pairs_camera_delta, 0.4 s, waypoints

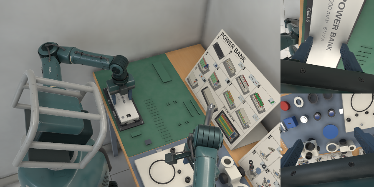R 162 243 917, 1 65 76, -36 -71 61, 110. L -79 24 1399, 1 65 76, 93 -28 22, 60. Base. Camera 1125, -1 -65 -76

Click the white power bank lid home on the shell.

L: position x=+0 y=+4 z=+4 grip=-1 | base forward=+0 left=+0 turn_left=+0.0
